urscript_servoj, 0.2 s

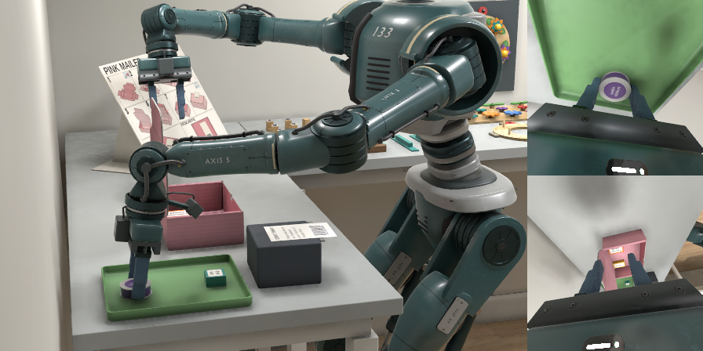R joints 93 48 -84 89 108 -84 -49, 508 -192 1000, 0 37 -93, -100 1 1, 44. L joints 71 30 -73 50 70 -76 18, 640 296 820, 17 0 -99, 0 100 0, 51. Torso joints 361. Base. Camera 754 1653 1384, -23 -93 -27, -97 24 -2
servoj([1.6163, 0.8460, -1.4587, 1.5495, 1.8920, -1.4689, -0.8469]) # right
rq_move(152) # right
servoj([1.2477, 0.5303, -1.2694, 0.8748, 1.2173, -1.3324, 0.3184]) # left
rq_move(137) # left
set_torso([0.361])
set_base([0.000, 0.000, 0.0000])

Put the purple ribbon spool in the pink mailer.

servoj([1.6175, 0.8467, -1.4581, 1.5505, 1.8927, -1.4699, -0.8462]) # right
servoj([1.3220, 0.5717, -1.2890, 0.9554, 1.2554, -1.4078, 0.3554]) # left
rq_move(143) # left
